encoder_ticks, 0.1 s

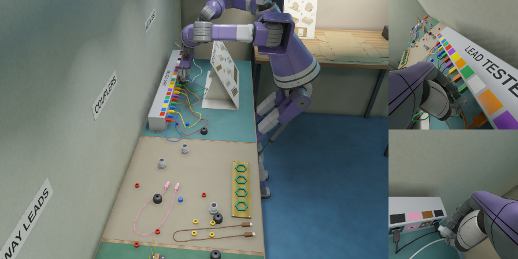R joints 109 55 -88 127 50 -106 112, 469 -227 164, 0 -1 -100, 71 -70 1, 8, tips 16 34 124, 23 57 125, 7 57 126, -10 43 56. L joints 119 6 -118 84 85 -100 164, 494 68 71, 0 3 -100, -6 -100 -3, 8, tips 15 -36 125, 24 -58 126, 7 -58 126, -10 -43 56. Torso joints 426. Base. Camera 259 1702 966, 9 -79 -60, -99 -10 -1
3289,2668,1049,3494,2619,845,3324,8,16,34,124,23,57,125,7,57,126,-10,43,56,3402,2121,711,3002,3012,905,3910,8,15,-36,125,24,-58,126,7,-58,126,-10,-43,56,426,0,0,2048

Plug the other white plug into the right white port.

3278,2655,1049,3482,2620,814,3368,0,18,55,116,22,47,122,6,46,121,-10,43,55,3382,2114,704,2981,2997,919,3903,0,17,-57,117,22,-49,122,6,-47,121,-10,-43,56,426,0,0,2048
